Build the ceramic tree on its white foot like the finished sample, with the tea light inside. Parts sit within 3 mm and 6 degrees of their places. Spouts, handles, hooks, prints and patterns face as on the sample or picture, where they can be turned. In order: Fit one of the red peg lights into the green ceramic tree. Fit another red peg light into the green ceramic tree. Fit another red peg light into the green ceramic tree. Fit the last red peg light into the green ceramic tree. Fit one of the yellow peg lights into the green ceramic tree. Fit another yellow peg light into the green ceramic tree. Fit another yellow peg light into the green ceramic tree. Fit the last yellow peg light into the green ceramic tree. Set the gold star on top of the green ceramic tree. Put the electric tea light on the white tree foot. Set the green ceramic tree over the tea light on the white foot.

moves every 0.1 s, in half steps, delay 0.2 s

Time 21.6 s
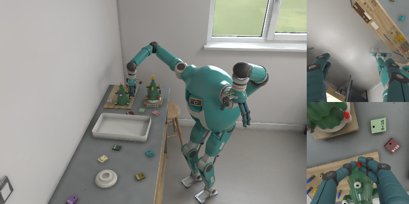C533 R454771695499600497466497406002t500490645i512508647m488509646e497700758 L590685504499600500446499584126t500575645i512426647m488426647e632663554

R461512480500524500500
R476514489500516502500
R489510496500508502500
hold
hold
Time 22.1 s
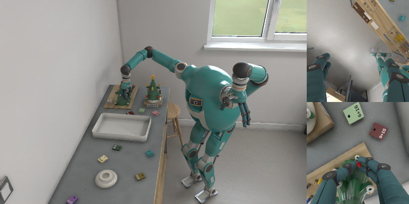C533 R444774688498600497443497418002t500490645i512508647m488509646e487707751 L590685504499600500446499584126t500575645i512426647m488426647e632663554

hold
R500502502
R500506502
R502510502
R504510503
R501510504
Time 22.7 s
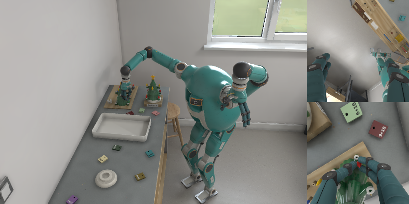C533 R444776688498600497443497418002t500490645i512508647m488509646e488707751 L590685504499600500446499584126t500575645i512426647m488426647e632663554

R501510504
R502510502
R502510502
R502510502
R502510502
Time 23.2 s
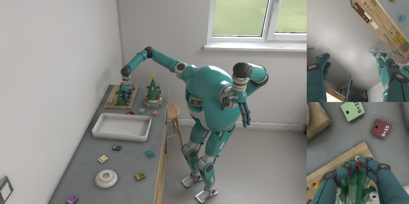C533 R444778689498600497443497418002t500490645i512508647m488509646e488707751 L590685504499600500446499584126t500575645i512426647m488426647e632663554

R500510500
R500510500
R500510500
R500510500
R500510500
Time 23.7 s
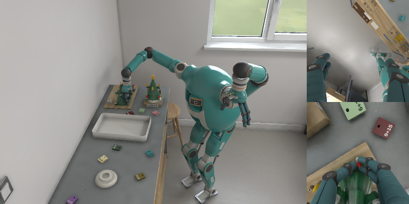C533 R445781689498600497443497418002t500490645i512508647m488509646e488708751 L590685504499600500446499584126t500575645i512426647m488426647e632663554

R500508500
hold
hold
R500500500
hold
hold
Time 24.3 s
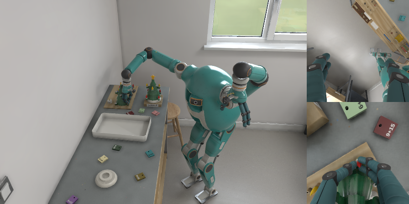C533 R445783689498600497443497418002t500490645i512508647m488509646e488708751 L590685504499600500446499584126t500575645i512426647m488426647e632663554

Rt500500499i500500499m500500499
Rt500497500i500504500m500504500
Rt500494500i500507499m500507500
Ri500507500
hold
R500498500i500502500
R500488500
R500472500
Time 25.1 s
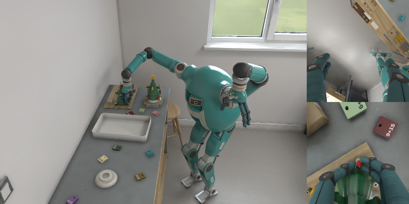C533 R445783689498600497443497418015t500484645i512515646m488515646e488708751 L590685504499600500446499584126t500575645i512426647m488426647e632663554

R502452498500504500500
R506436499500508500500
R518422501500512500500
R531416510500516498500
R538432523500516498500
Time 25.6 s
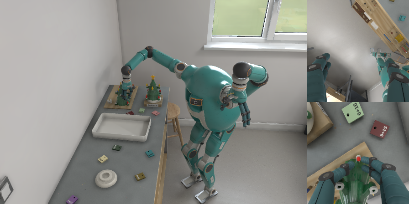C533 R446771689498600497439496421015t500484645i512515646m488516646e490704753 L590685504499600500446499584126t500575645i512426647m488426647e632663554

R535458539500516500500
R520486565500520500500
R505506584500524500500
R489522593500526500500e553484532
R474530597500526500500
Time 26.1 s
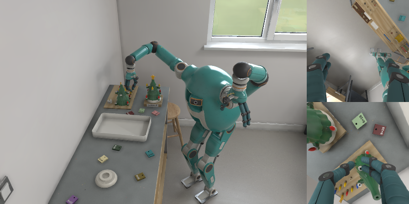C533 R453758701497600498426496432015t500484645i512515646m488516646e503696762 L590685504499600500446499584126t500575645i512426647m488426647e632663554

R462532595500526500500
R456532594500528498500
R449530588500528500500
R445530585502526500500
R439530584502524500500
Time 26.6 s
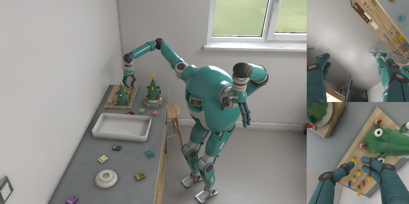C533 R445766724498600498413497451015t500484645i512515646m488516646e509695765 L590685504499600500446499584126t500575645i512426647m488426647e632663554

R436530580502524502500
R436526569502520502500
R440524558502516500500
R456520539500512500500
R474516522
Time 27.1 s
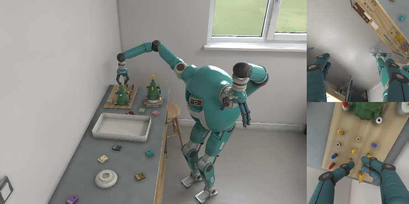C533 R427774748497600499404497473015t500484645i512515646m488516646e500701761 L590685504499600500446499584126t500575645i512426647m488426647e632663554

R488508508502502502500
hold
hold
R500500500
R500502500
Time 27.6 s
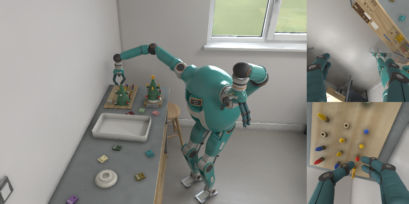C533 R422777752497600499403497477015t500484645i512515646m488516646e497703759 L590685504499600500446499584126t500575645i512426647m488426647e632663554

R502506500
R504514501
R506524501
R504532501t500504500i500497500m500496500
R502528502i500496500
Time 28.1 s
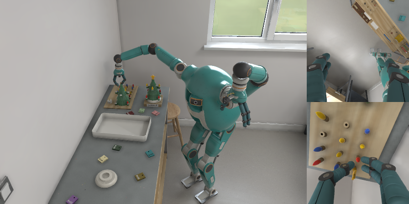C533 R422779752497600500403497477015t500484645i512515646m488516646e497703759 L590685504499600500446499584126t500575645i512426647m488426647e632663554

R500520502t500504500m500496500
Rt500505500i500496500m500495500
R500502500i500496500
Rt500504500i500496500m500495500
Rt500499500i500501500m500495500
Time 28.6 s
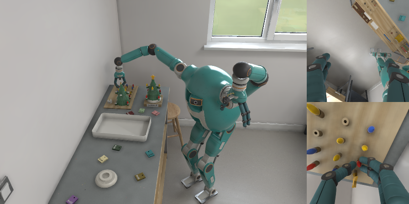C533 R423785752497600499403497477004t500489645i512511646m488510647e496704759 L590685504499600500446499584126t500575645i512426647m488426647e632663554

Rt500499500i500501500m500495500
Rt500504499i500497499m500499499
Ri500497499m500499498
hold
R500498500t500503499i500497499m500498499
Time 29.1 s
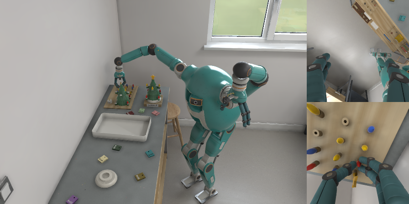C533 R423785752497600499403497477002t500490646i512510647m488508647e496704759 L590685504499600500446499584126t500575645i512426647m488426647e632663554

R500486500
R498472498
R492460486500506500500
R483454472500512500500
R474452444500518500500
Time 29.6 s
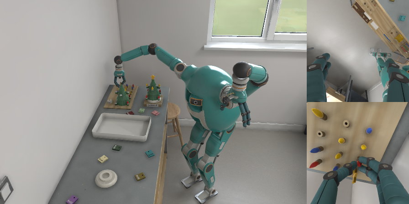C533 R422779751496600500402496479002t500491646i512510647m488508646e497703759 L590685504499600500446499584126t500575645i512426647m488426647e632663554

R470454419500524500500
R475456406500528500500
R482456403500532500500
R492454401500534500500e470498466
R498454402500536500500e472494464
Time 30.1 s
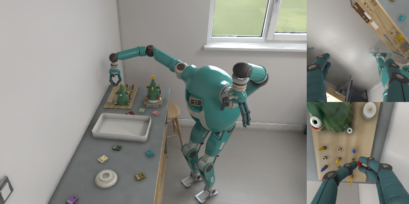C533 R416766730496600500400496503002t500491646i512510647m488508646e489705752 L590685504499600500446499584126t500575645i512426647m488426647e632663554

R504456401500536500500
R510462402498534500500
R514472405498532500500
R517490410500530500500
R513520429500526500500
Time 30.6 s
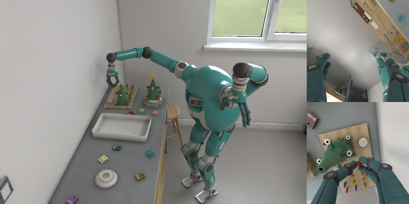C533 R418755703497600501406496534002t500491646i512510647m488508646e482705743 L590685504499600500446499584126t500575645i512426647m488426647e632663554

R509548451500524500500
R505572472500522500500
R500580488500518500500e494516497
R499564496498514500500
R498540498498508500500
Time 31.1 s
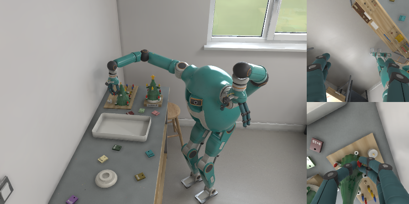C533 R420769691497600503416496554002t500491646i512510647m488508646e479709738 L590685504499600500446499584126t500575645i512426647m488426647e632663554

R500520500
hold
hold
hold
R502502500
R502504500
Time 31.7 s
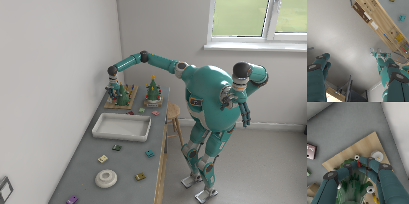C533 R420775690497600502418497557002t500491646i512510647m488508646e478710738 L590685504499600500446499584126t500575645i512426647m488426647e632663554

R502506500
R502510500
R504510499
R504510499
R502510498
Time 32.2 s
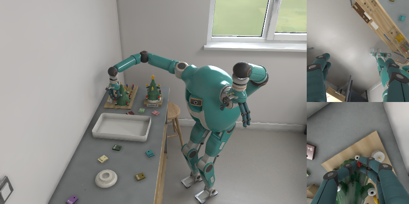C533 R421777690497600502418497557002t500491646i512510647m488508646e478711738 L590685504499600500446499584126t500575645i512426647m488426647e632663554

R502510498
R502510498
R502510500
R500510500
R500510500
